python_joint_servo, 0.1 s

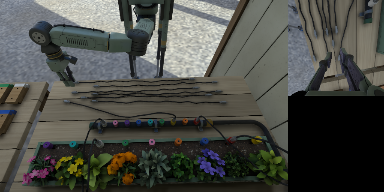R joints 2 105 79 83 -96 -104 10, 648 -391 154, 13 3 -99, 99 -12 12, 24. Torso joints 595. Base. Camera 1123 -18 716, -56 -1 -83, 1 100 -2
arm.servo_j([0.042, 1.827, 1.376, 1.444, -1.676, -1.810, 0.183])
arm.gripper.move(0.024)
torso.move(0.595)
base.move(0.000, 0.000, 0.000)

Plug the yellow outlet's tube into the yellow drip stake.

arm.servo_j([0.165, 1.781, 1.390, 1.230, -1.662, -1.800, 0.322])
